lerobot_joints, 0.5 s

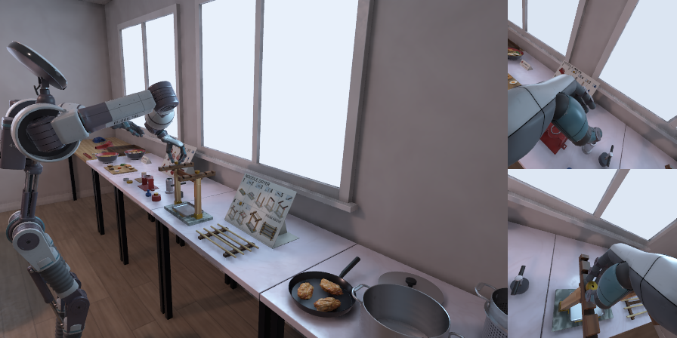R joints 122 15 -118 102 -110 79 -62, 694 55 1110, 0 1 -100, 88 -47 0, 17, tips 21 40 153, 34 76 154, 9 78 154. L joints 72 97 -65 129 40 -36 126, 615 430 1230, 58 -57 -58, -70 -71 0, 47, tips 21 -24 153, 30 -91 155, 6 -91 154. Torso joints 548. Base. Camera -161 -1717 1577, 62 74 -26, 77 -63 3
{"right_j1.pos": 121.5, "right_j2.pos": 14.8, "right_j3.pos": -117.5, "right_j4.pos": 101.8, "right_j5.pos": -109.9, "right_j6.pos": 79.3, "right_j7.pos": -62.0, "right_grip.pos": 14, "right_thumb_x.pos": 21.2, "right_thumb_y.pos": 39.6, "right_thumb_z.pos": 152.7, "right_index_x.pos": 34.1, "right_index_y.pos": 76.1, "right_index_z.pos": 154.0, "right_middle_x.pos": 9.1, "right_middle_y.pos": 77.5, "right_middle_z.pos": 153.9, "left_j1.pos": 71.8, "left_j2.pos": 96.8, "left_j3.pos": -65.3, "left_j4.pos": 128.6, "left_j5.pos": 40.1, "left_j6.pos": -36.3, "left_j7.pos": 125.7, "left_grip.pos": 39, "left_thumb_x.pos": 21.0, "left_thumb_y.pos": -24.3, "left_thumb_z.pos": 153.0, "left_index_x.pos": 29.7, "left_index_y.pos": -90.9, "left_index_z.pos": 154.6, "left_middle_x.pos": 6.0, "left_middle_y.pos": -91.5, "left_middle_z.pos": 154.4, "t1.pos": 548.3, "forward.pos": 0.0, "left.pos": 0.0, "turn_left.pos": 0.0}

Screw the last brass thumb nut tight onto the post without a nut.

{"right_j1.pos": 115.7, "right_j2.pos": 2.7, "right_j3.pos": -114.1, "right_j4.pos": 76.2, "right_j5.pos": -80.6, "right_j6.pos": 106.9, "right_j7.pos": -16.4, "right_grip.pos": 1, "right_thumb_x.pos": 22.8, "right_thumb_y.pos": 55.6, "right_thumb_z.pos": 147.7, "right_index_x.pos": 32.7, "right_index_y.pos": 68.0, "right_index_z.pos": 151.4, "right_middle_x.pos": 8.9, "right_middle_y.pos": 68.8, "right_middle_z.pos": 150.2, "left_j1.pos": 72.0, "left_j2.pos": 97.0, "left_j3.pos": -65.1, "left_j4.pos": 128.7, "left_j5.pos": 40.3, "left_j6.pos": -36.2, "left_j7.pos": 125.7, "left_grip.pos": 39, "left_thumb_x.pos": 21.0, "left_thumb_y.pos": -24.4, "left_thumb_z.pos": 153.0, "left_index_x.pos": 29.6, "left_index_y.pos": -90.9, "left_index_z.pos": 154.6, "left_middle_x.pos": 6.0, "left_middle_y.pos": -91.4, "left_middle_z.pos": 154.3, "t1.pos": 547.2, "forward.pos": -0.1, "left.pos": 0.1, "turn_left.pos": 0.0}
